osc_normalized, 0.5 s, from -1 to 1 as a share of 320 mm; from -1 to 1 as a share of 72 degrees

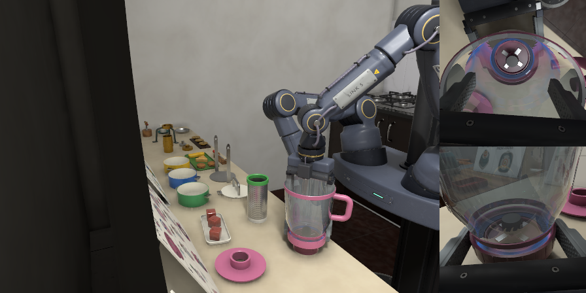R 453 87 44, 62 77 -14, 78 -63 0, 103. L 458 93 155, -1 1 -100, -55 83 1, 95. Base. Camera 937 769 572, -30 -90 -31, -94 33 -3

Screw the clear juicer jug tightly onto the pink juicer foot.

[0.000, 0.000, 0.000, 0.000, 0.000, 0.000, -0.72, -0.002, -0.002, 0.001, -0.002, -0.005, -0.795, -0.86, 0.000, 0.000, 0.000]
